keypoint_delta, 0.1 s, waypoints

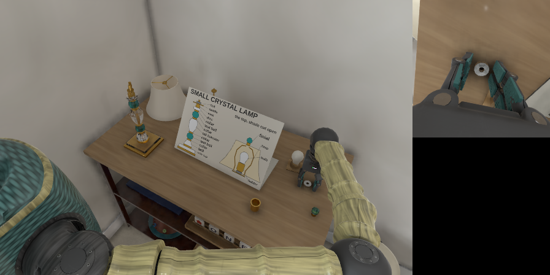R 372 923 665, 0 100 0, -92 0 40, 44. Base. Camera 943, -2 71 70, 100 3 0

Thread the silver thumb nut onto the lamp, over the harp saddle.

R499499500475500512528500488 B500500500
